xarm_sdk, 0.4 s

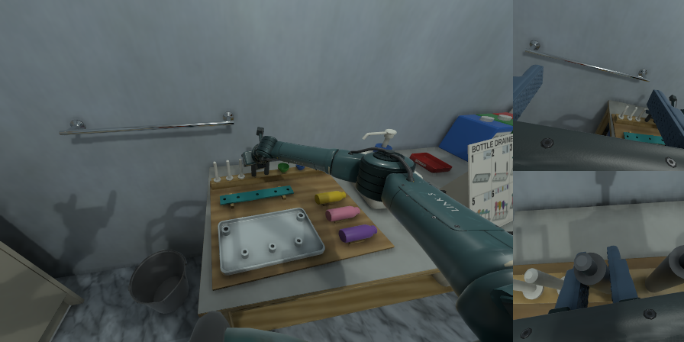R 735 -131 101, 72 10 -68, 15 -99 1, 20. L 323 314 525, 98 -11 -17, -10 -99 6, 110. Base. Head -12 36. Camera 115 -19 514, 79 -17 -59, -21 -98 0
right.set_servo_cartesian([735.4, -131.4, 100.8, 179.1, -46.9, 9.3])
right.set_gripper_position(152)
left.set_servo_cartesian([322.6, 313.9, 525.4, 158.7, -79.7, 15.3])
left.set_gripper_position(850)
base.move(0.0, 0.0, 0.0)
head.move(-11.9, 36.1)

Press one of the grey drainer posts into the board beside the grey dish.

right.set_servo_cartesian([734.7, -127.3, 113.3, 179.5, -47.0, 9.3])
right.set_gripper_position(3)
left.set_servo_cartesian([322.5, 314.5, 525.3, 158.5, -79.7, 15.5])
base.move(-0.1, 0.0, 0.0)
